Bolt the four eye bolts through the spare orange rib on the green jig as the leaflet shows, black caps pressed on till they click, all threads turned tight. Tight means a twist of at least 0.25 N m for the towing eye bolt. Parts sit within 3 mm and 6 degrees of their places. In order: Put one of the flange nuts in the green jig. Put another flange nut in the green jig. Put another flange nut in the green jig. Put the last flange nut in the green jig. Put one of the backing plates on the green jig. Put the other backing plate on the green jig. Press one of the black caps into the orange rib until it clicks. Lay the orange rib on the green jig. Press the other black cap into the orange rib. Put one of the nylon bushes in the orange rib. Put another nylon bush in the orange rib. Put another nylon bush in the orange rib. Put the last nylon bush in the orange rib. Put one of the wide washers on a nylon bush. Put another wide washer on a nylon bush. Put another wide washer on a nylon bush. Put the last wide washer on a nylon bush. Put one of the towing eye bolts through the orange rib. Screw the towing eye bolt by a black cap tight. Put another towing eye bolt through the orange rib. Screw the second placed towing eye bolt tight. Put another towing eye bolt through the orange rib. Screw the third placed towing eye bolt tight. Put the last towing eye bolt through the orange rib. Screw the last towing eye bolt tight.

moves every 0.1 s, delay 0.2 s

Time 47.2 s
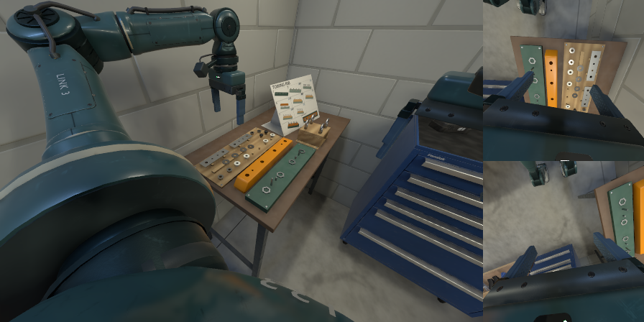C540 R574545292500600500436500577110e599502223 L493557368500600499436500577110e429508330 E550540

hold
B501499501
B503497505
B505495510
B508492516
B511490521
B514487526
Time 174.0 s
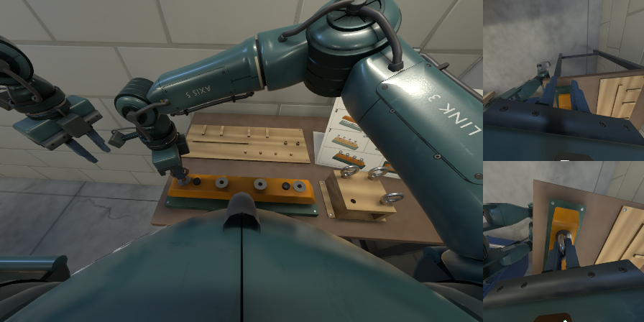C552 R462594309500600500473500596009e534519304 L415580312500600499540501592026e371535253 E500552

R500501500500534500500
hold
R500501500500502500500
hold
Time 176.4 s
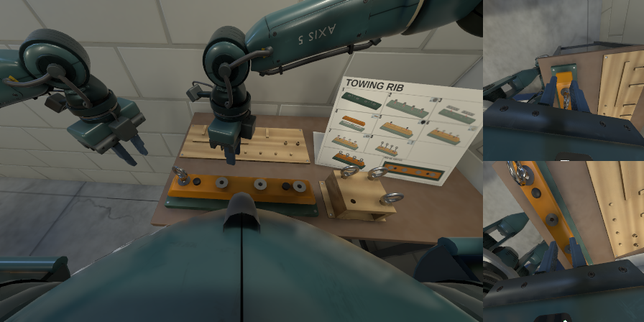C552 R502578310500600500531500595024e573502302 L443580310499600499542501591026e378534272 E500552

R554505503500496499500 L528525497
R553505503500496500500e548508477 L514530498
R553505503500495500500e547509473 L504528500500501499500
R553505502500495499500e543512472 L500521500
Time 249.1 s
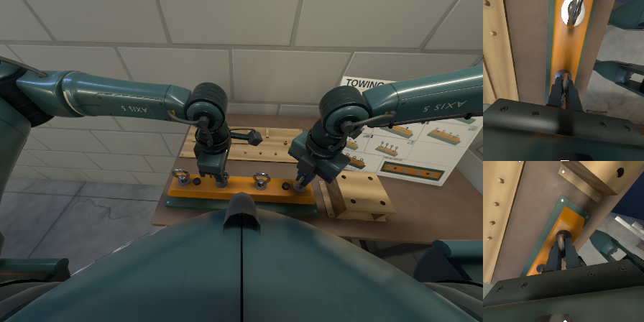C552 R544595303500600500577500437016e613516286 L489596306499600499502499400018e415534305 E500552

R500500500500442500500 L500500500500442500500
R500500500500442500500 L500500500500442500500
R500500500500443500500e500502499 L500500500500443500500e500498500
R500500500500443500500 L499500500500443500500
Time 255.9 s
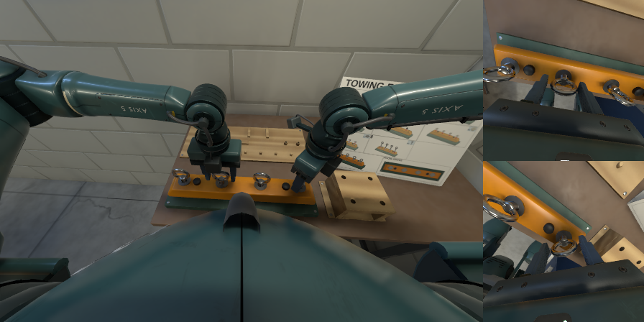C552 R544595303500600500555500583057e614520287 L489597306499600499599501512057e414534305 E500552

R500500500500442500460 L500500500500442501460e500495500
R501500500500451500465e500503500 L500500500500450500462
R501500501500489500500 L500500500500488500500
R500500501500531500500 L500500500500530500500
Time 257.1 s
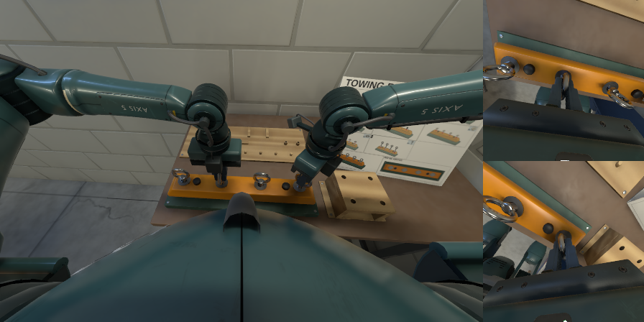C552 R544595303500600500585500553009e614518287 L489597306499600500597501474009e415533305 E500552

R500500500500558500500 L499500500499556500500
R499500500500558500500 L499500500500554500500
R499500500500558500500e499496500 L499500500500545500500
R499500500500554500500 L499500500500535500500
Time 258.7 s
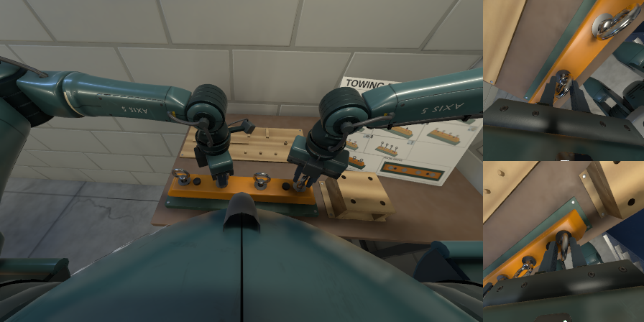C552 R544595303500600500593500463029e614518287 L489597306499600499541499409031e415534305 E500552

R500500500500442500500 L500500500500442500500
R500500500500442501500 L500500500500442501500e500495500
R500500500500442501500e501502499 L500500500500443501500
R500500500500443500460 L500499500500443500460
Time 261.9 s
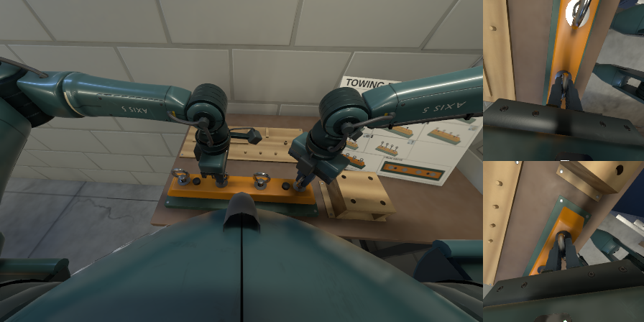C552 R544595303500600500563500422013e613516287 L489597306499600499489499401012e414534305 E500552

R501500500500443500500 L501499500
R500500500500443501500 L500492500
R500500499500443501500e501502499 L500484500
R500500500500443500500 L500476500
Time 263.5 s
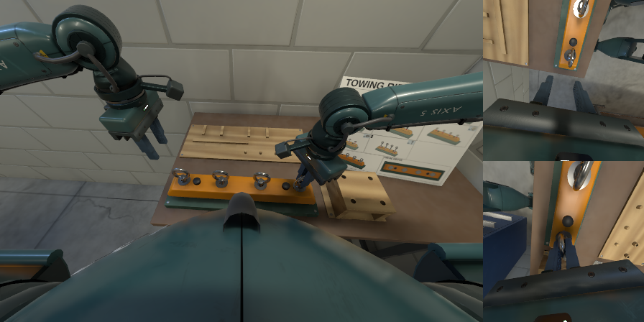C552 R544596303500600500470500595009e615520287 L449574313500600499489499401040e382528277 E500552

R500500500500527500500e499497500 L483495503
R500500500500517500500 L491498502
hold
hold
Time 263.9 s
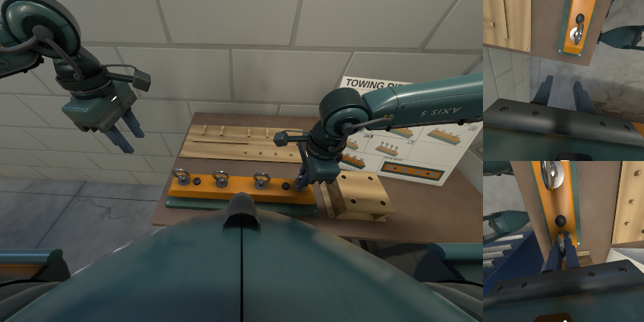C552 R544596303500600500507500600009e614520287 L439571315500600499489499401040e379529272 E500552

L500500500
R500500500500502500500
R500500500500507500500
R500500500500512500500
R500500500500510500500
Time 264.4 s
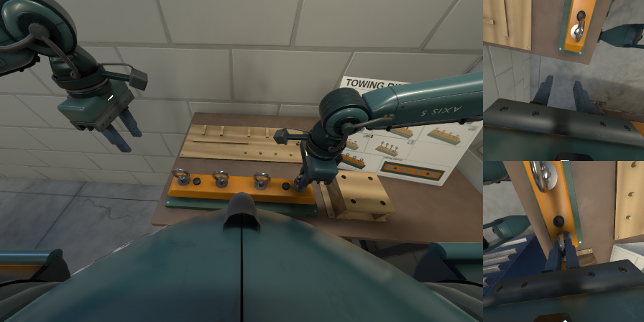C552 R544596303500600500509500600009e614520287 L439571315499600499489499401040e379529272 E500552

hold
hold
R500499500500502500515
hold
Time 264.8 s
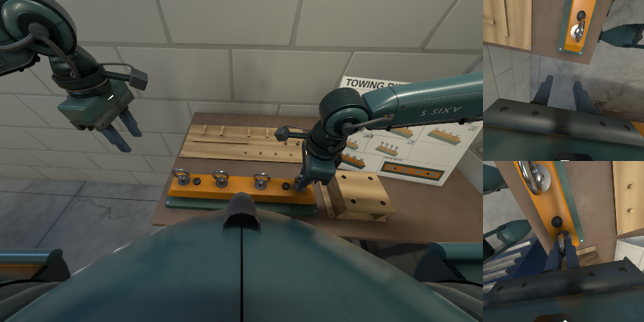C552 R544596303500600500519500598009e614520287 L439571315499600499489499401040e379529272 E500552

R499499500
R499498500
R500491500500500500500
R500483500
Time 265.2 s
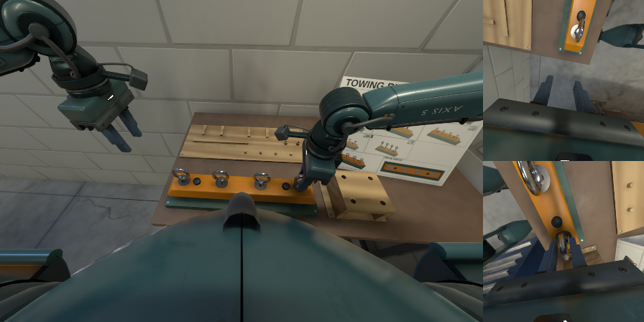C552 R544595303500600500521500598024e614519287 L439571315499600499489499401040e379529272 E500552

R500477500
R502473501
R514471502
R527473504500500500516e521495472
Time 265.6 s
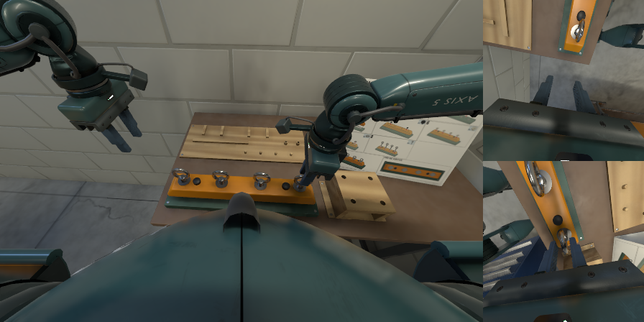C552 R544589303500600500521500598024e615517285 L439571315499600499489499401040e379529272 E500552

R537475505
R539478505
R535482505
R529486505 L500500500
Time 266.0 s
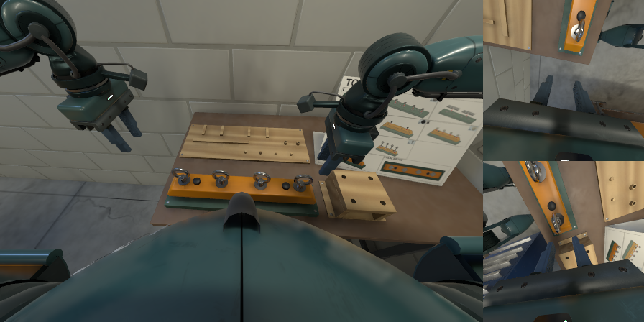C552 R556576305499600500521500598040e625516271 L439571315499600499489499401040e379529272 E500552

R522489504
R514492502
R507496501
hold
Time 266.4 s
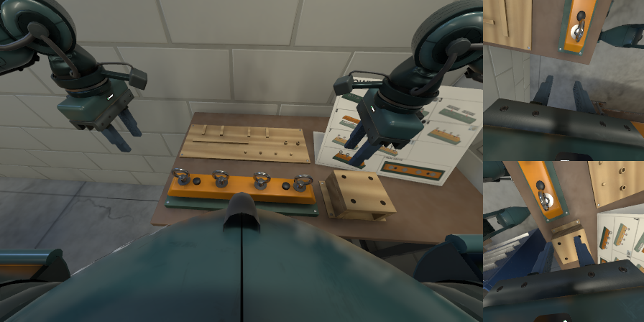C552 R567570306499600500520500598040e630519264 L439571315499600499489499401040e379529272 E500552

hold
hold
hold
hold
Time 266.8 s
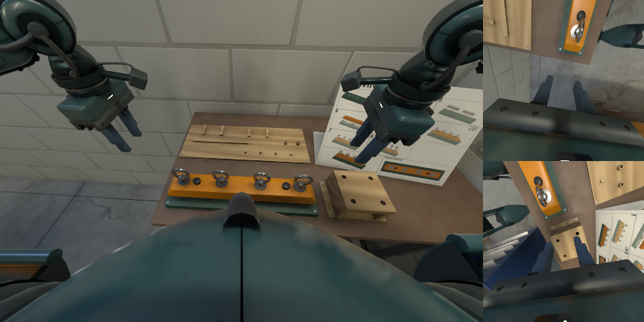C552 R568570306500600500520500598040e630519264 L439571315499600499489499401040e379529272 E500552

hold
hold
hold
hold
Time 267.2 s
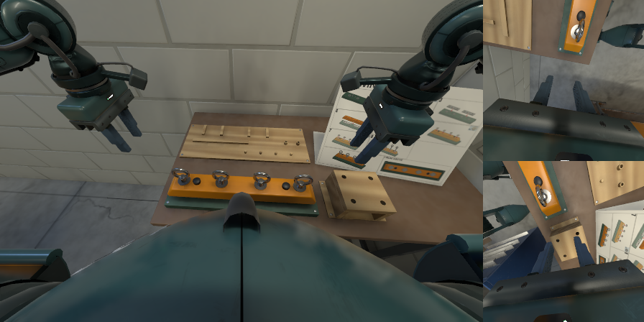C552 R568570306500600500520500598040e630519264 L439571315499600499489499401040e379529272 E500552

hold
hold
hold
hold
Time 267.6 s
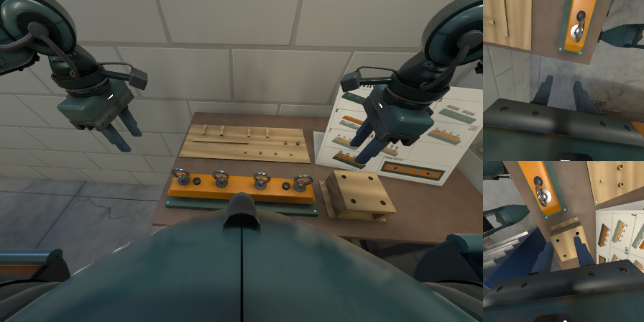C552 R568570306500600500520500598040e630519264 L439571315499600499489499401040e379529272 E500552

done
